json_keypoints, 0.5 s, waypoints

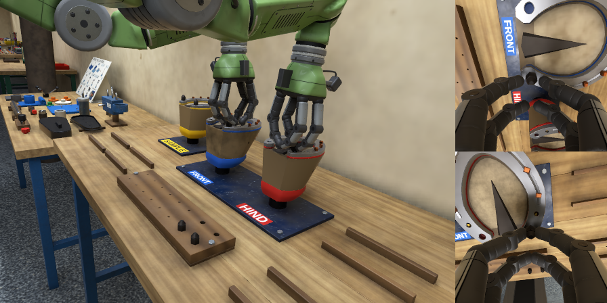R 509 -140 165, -12 1 -99, -15 -99 1, 7, tips 18 -11 146, 18 12 145, -18 5 143, -18 -5 143. L 519 45 168, -1 -11 -99, 100 -7 0, 18, tips 18 17 146, 18 -17 146, -18 -9 144, -18 11 144. Base. Camera 58 -527 346, 58 74 -33, 80 -60 6
{"right": {"points": [522.5, -141.9, 284.4, 510.5, -127.1, 165.2, 506.6, -153.9, 165.3], "thumb": [18.0, -11.3, 145.7], "index": [18.4, 11.8, 145.3], "middle": [-18.4, 5.4, 143.3], "ring": [-18.4, -5.0, 143.4]}, "left": {"points": [519.8, 58.5, 287.3, 538.0, 43.9, 168.0, 500.2, 46.4, 168.0], "thumb": [18.2, 16.8, 146.1], "index": [18.4, -17.1, 145.5], "middle": [-18.4, -9.3, 143.8], "ring": [-18.4, 11.3, 144.2]}, "base": [0.0, 0.0, 0.000]}

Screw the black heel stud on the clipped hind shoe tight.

{"right": {"points": [525.4, -140.2, 284.6, 530.0, -124.2, 165.4, 511.0, -130.4, 165.5], "thumb": [18.4, 2.2, 139.7], "index": [18.4, -6.1, 136.9], "middle": [-18.4, -6.9, 137.0], "ring": [-18.4, 7.5, 137.1]}, "left": {"points": [524.4, 60.5, 287.6, 546.0, 72.0, 168.3, 525.4, 35.8, 168.4], "thumb": [18.2, 18.3, 146.1], "index": [18.4, -18.6, 146.5], "middle": [-18.4, -18.5, 146.4], "ring": [-18.4, 18.9, 146.4]}, "base": [0.1, 0.0, 0.000]}
